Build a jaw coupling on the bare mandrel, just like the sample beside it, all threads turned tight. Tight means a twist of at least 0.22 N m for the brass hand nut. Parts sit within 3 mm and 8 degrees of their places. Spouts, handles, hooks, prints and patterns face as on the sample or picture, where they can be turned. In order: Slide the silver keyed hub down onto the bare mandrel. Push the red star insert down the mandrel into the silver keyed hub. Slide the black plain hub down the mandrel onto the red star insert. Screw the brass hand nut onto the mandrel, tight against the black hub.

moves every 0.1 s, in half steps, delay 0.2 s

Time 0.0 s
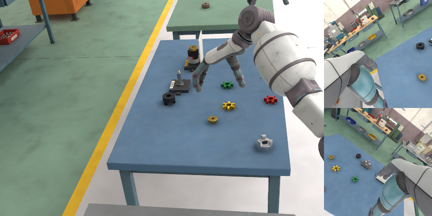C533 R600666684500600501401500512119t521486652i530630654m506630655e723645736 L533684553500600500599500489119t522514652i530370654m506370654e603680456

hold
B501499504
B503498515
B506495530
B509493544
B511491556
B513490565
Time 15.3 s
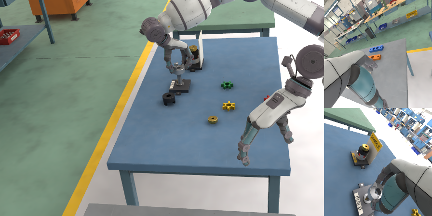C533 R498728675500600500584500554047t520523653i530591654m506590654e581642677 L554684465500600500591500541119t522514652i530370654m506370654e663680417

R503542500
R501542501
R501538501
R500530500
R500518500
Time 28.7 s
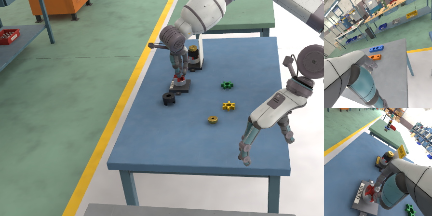C533 R499733674499600500532500595014t521542651i530576653m506577653e590636684 L554684465500600500591500541119t522514652i530370654m506370654e663680417

R497508503t500499500i500501500m500500501
R499490501499496499500t500501500m500499500
R497458500499490499500t500501500m500501500
R497426497500486500500t500500499i500501500
R494414483500478500500t500497500i500503500m500504500
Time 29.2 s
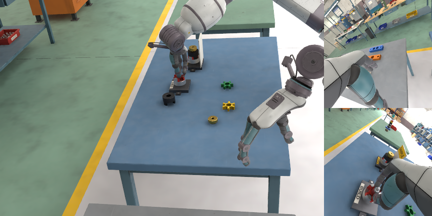C533 R499730674500600499529500596016t521541651i530578653m506577653e592634684 L554684465500600500591500541119t522514652i530370654m506370654e663680417

R490428468500470500500t500490501i500508501m500508500
R479466449500464500500t500486502i500512501m500511501e506486491
R472506437500462500500t501485502i500514501m500513501e488500486
R468536430500462500500t501486501i500514501m500512501
R468548427500462500500t500487500i500513500m500512500
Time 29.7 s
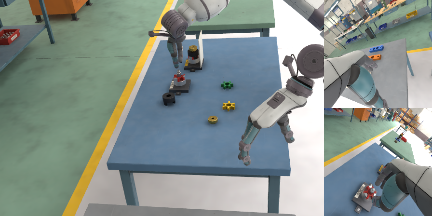C533 R495717665501600500502500600041t521528653i530590654m506589654e594629682 L554684465500600500591500541119t522514652i530370654m506370654e663680417

R470550430500466503500t500488500i500512500m500511500
R473544435499470501500t500491500i500507500
R481532454499478501500i500502500
R488520472499486501500
R494510489499492501500
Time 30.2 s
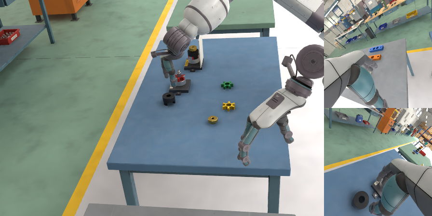C533 R488728648501600501473500596072t521512653i530605654m506604654e588631675 L554684465500600500591500541119t522514652i530370654m506370654e663680417

hold
R500502500499500501500
hold
hold
R497510497t500502500i500498500m500498500
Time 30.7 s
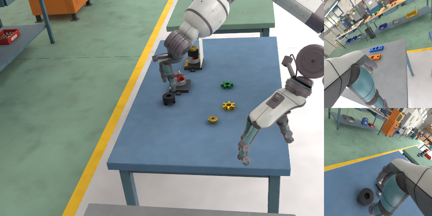C533 R487730646500600500470500595072t521512653i530604654m506604654e587632675 L554684465500600500591500541119t522514652i530370654m506370654e663680417

R491520494t500505500m500499500
R486536492t500509500i500495500m500498500
R484548490t500502500i500499500m500499500
R489552492t500498500
R493548496
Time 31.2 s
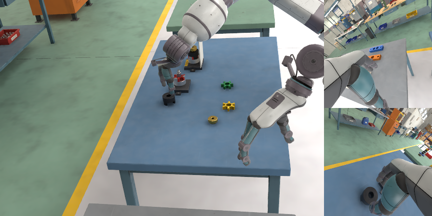C533 R485737644501600500470500595063t522518653i530601654m506602654e583634672 L554684465500600500591500541119t522514652i530370654m506370654e663680417

R499538499
R501526501
R501514501
hold
hold
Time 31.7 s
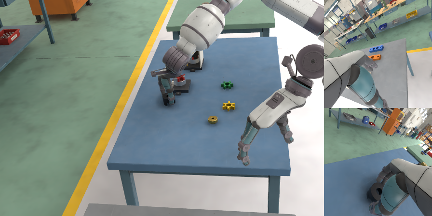C533 R484746644501600500470500595067t521514653i530602654m506602654e580638671 L554684465500600500591500541119t522514652i530370654m506370654e663680417

hold
R499500499500498500500t500504500i500496500m500496500
R500500497500496500500t500507500i500493500m500493500
Rt500510500i500490500m500490500
Rt500511500i500489500m500489500
R500500500500502500500t500510500i500489500m500489500
Rt500503500i500498500m500500499
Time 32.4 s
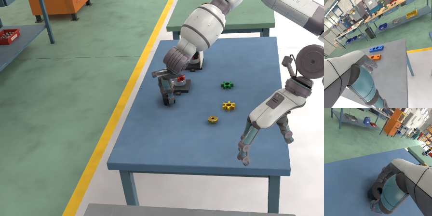C533 R484746644500600500468500595050t521522653i530593654m506592655e580638671 L554684465500600500591500541119t522514652i530370654m506370654e663680417

Rt501516497i500491498m500498498
R500500500500502500500t503529493i499484496m500494497
Rt503531491i499480495m500492497
Rt503533491i499476494m501488497
R500486500500498500500
R500470500500492500500
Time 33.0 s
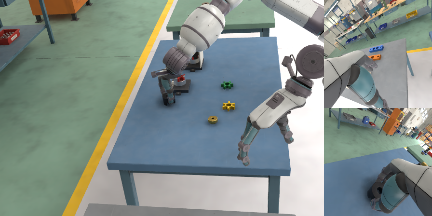C533 R484746644500600500470500595047t521525653i530593655m505591654e580638670 L554684465500600500591500541119t522514652i530370654m506370654e663680417

R501442501500484500500e527482526
R503418506500476500500
R507408513499468501500
R512418522500464500500
R516442535500462500500
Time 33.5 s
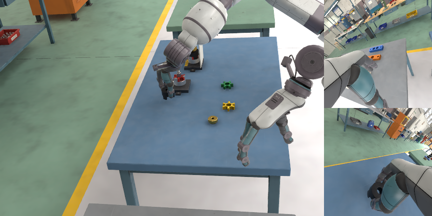C533 R484733644500600500457500590047t521525653i530592654m506590654e588633678 L554684465500600500591500541119t522514652i530370654m506370654e663680417

R521462542500462500500
R522480549499462501500
R524486551499462501500
R525490552500462500500
R525490552500462500500
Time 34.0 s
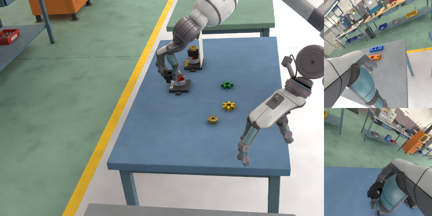C533 R489722655500600500429500570047t521525653i530592654m506590654e604636699 L554684465500600500591500541119t522514652i530370654m506370654e663680417

R525490552500462500500
R524490551500464500500
R523490548500466500500
R520492539500468500500
R515494528500476500500
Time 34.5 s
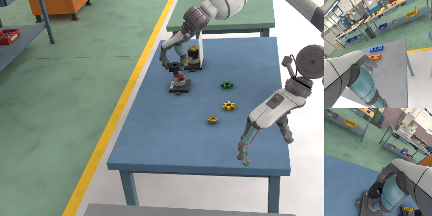C533 R495720669500600500409500542047t521525653i530592654m506590654e619652719 L554684465500600500591500541119t522514652i530370654m506370654e663680417

R509494517500486500500
R504496507
hold
hold
hold
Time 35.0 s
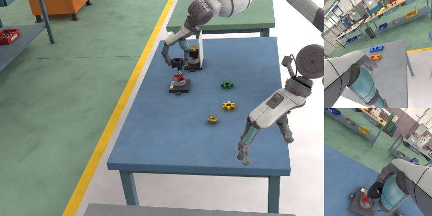C533 R498719674500600500404500527047t521525653i530592654m506590654e624657723 L554684465500600500591500541119t522514652i530370654m506370654e663680417

R501496501
hold
R501500501500496500500
R503504503500494500500
R504512504500494500500
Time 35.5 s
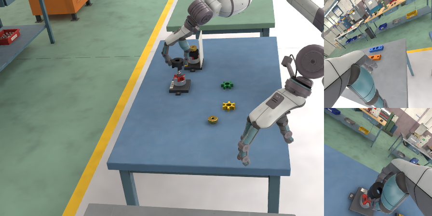C533 R498719674500600500404500527047t521525653i530592654m506590654e625657724 L554684465500600500591500541119t522514652i530370654m506370654e663680417

R503522503500496500500
R501530501500498500500
R500530500
R500526500
R503524500
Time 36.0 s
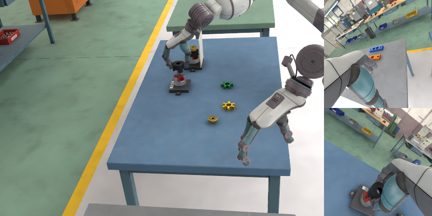C533 R498725675501600500403500523047t521525653i530592654m506590654e625660725 L554684465500600500591500541119t522514652i530370654m506370654e663680417

R501524499
R501522499
R500526500
R501528501
R501532501
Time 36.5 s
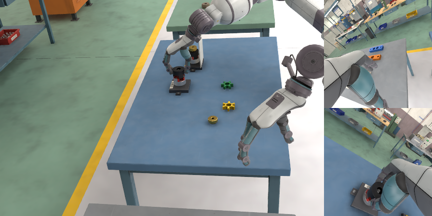C533 R498731675500600500403500523046t522525653i530592654m506590654e624662725 L554684465500600500591500541119t522514652i530370654m506370654e663680417

R501536501
R501534501e497514503
Re499516504
R503516503
R503504503
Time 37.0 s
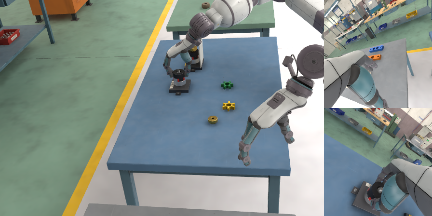C533 R498734675500600500403499523046t522525653i530592654m506590654e624664726 L554684464500600500591500541119t522514652i530370654m506370654e663680417

R501498501
R501498501
hold
hold
R503498500
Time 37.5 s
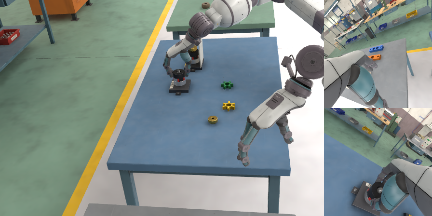C533 R498734675500600500403500523046t522525653i530592654m506590654e624664726 L554684465500600500591500541119t522514652i530370654m506370654e663680417

R503500500t501517497i500488498m500494499
R503500500500498500500t500499500i500499500m500499500
Ri500501500m500501500
R501500501500500500500t500499500
R501494501i499500500m500501500
R501482501t500499500
R503458497t500495500i500504500m500505500
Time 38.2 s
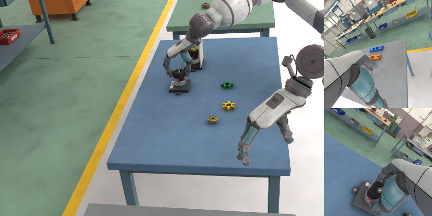C533 R498734675500600500403500523051t522523653i530595655m506592654e624663726 L554684465500600500591500541119t522514652i530370654m506370654e663680417

R504430493t499491500i500508500m500508500
R511420474500498500500t499493500i500508500
R522428449500496500500t499497500i500503500
R530456423500496500500i500498500m500501500
R535490409500496500500
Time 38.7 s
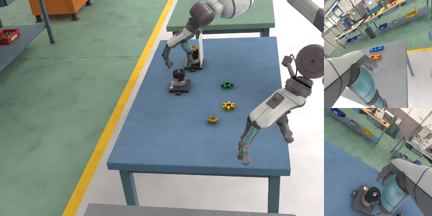C533 R501718670500600500402500522066t521515653i530603655m506600654e626657724 L554684465500600500591500541119t522514652i530370654m506370654e663680417

R536518402
R536526402499496499500
R538528403499496499500
R539528402500496500500
R539528402500496500500
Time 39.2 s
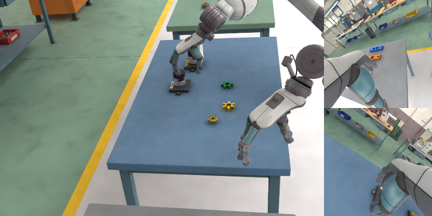C533 R511720644500600500402500519065t521515653i530600655m506600654e621650719 L554684465500600500591500541119t522514652i530370654m506370654e663680417

R538528400499496499500
R536528402499496499500
R538528403499496499500
R537526407497496500500
R534524413497496500500e458470446
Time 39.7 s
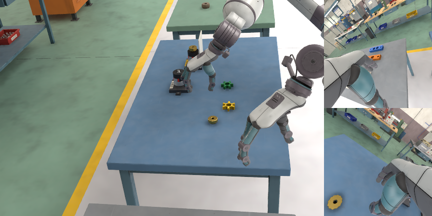C533 R521728618500600501401500515065t521515653i530600655m506600654e610639706 L554684465500600500591500541119t522514652i530370654m506370654e663680417

R527520429e464478451
R519514452e475484465
R511508474e487492482
Re496498493
R500500500500498500500
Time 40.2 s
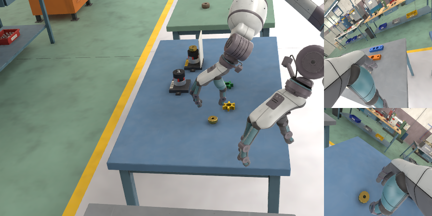C533 R527732602500600500401500514065t521515653i530600655m506600654e602633695 L554684464500600500591500541119t522514652i530370654m506370654e663680417

hold
hold
R501510496t500504500i500496500m500496500
R501522490t500505500i500495500m500495500
R501538484t500505500i500495500m500495500
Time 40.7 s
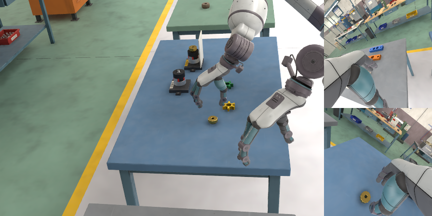C533 R528733602500600500401500513064t521516653i530599655m506600654e602633694 L554684465500600500591500541119t522514652i530370654m506370654e663680417

R501548482t500504500i500496500m500495500
R501552484t500499500i500499500m500499500
R501546490t500507499i500494499m500497499
R501536496t500501500i500499500m500499500
R501526499t500502500i500498500
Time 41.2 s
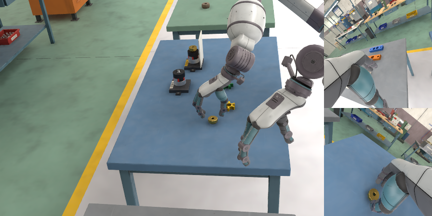C533 R528745598500600501401500513052t521521653i530593655m506594654e595635688 L554684465500600500591500541119t522514652i530370654m506370654e663680417

R500514500i500502500
Ri500501500
hold
hold
R501500501500498500500t500503500i500496500m500497500
R501500501500496500500t500507500i500493500m500493500
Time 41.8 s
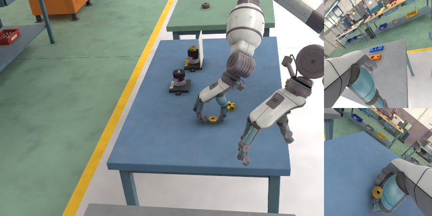C533 R528748598500600500401500513050t521523653i530593655m506593654e593636688 L554684465500600500591500541119t522514652i530370654m506370654e663680417

Rt500510500i500490500m500490500
R500500500500500500500t500511500i500489500m500489500
Rt500503500i500489500m500489500
R500500500500502500500t501506498i500495498m500500499
Rt502519495i499489496m500499498
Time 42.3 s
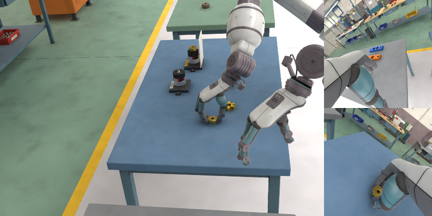C533 R528748598500600500401500511032t521530654i530583656m506581655e593636688 L554684465500600500591500541119t522514652i530370654m506370654e663680417

R500502500500502500500t503533489i499484493m501496496
Ri499482494
R500496500500502500500t503531490i500477493m501490497
R500486500t503529491
R500470500m500489497
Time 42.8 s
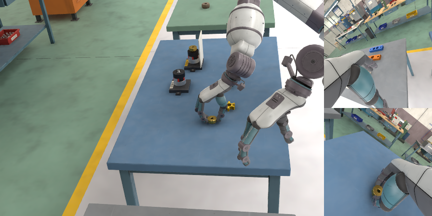C533 R528748598500600500401500513029t521534652i530584654m506582654e593636688 L554684465500600500591500541119t522514652i530370654m506370654e663680417

R497446511500496500500
R491428527500494500500
R480434556500494500500
R469450581500492500500
R462468597500490500500
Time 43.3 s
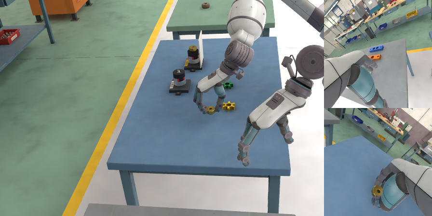C533 R526735604500600500400500510029t521533653i531582655m505581654e602635696 L554684464500600500591500541119t522514652i530370654m506370654e663680417

R461478601500490500500
R462480600500492500500
R462478600500492500500
R462478600503492500500
R462480600503492500500
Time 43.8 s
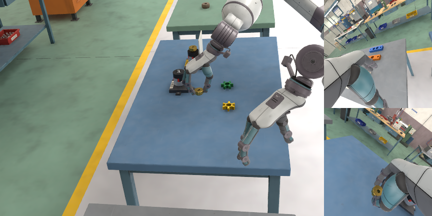C533 R516728630500600499400500502029t521533653i531582655m505581654e616650716 L554684465500600500591500541119t522514652i530370654m506370654e663680417

R461480598501492501500
R461480598500490500500
R462480600500490500500
R462480600501492501500
R465482594501492501500
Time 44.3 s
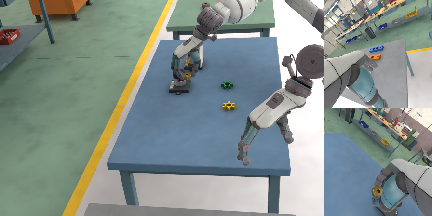C533 R505723656501600499400500493029t521533653i531582655m505581654e625660725 L554684465500600500591500541119t522514652i530370654m506370654e663680417

R467486583501492501500
R477498558
R488508533503498500500t504530490
R496508513503498500500
hold
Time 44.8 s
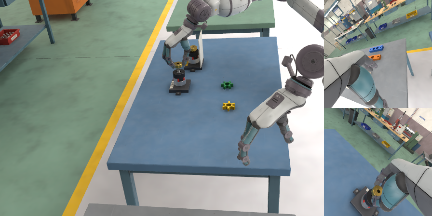C533 R498721675500600500401500487029t521533653i531582655m505581654e628663727 L554684465500600500591500541119t522514652i530370654m506370654e663680417

hold
hold
R501504499
R503510500
R503514500
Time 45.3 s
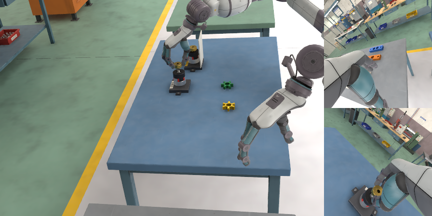C533 R498722675500600501401500487029t522533653i531582655m505581654e628664727 L554684465500600500591500541119t522514652i530370654m506370654e663680417

R501514499
R501514499
R500512500500504500500
R500506500499530499500e494490494
R500502497499556499500e486492492
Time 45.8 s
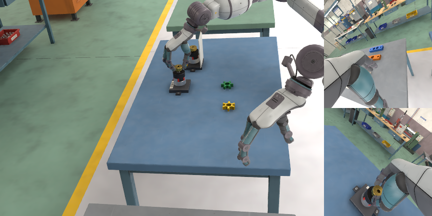C533 R498726675500600501401500488029t522533653i531582655m505581654e628664727 L554684465500600500591500541119t522514652i530370654m506370654e663680417

R499502499501568499500
R499502499501570499500e466486481
R499504499501570499500
R499504499500570500500
R497504500501570499500
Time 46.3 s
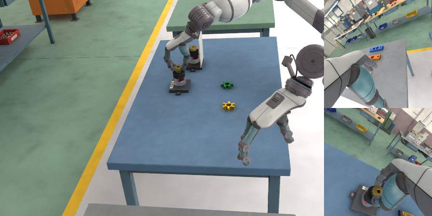C533 R498726675500600500410500543029t521533653i532582655m505581654e621660723 L554684465500600500591500541119t522514652i530370654m506370654e663680417

R497504500500572497500
R497504500500576497500
R497504500501562499500
R497504500501532499500
hold
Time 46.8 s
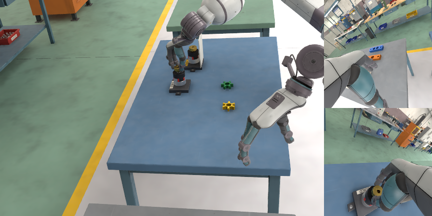C533 R497725675500600500453500588028t521533653i531582655m505581654e608645708 L554684465500600500591500541119t522514652i530370654m506370654e663680417

R499504501499502499500t506531490i498479492
hold
R499504499
R497504503t503518496i499488497m501495498
R497502511t500502500i500499500m500499500
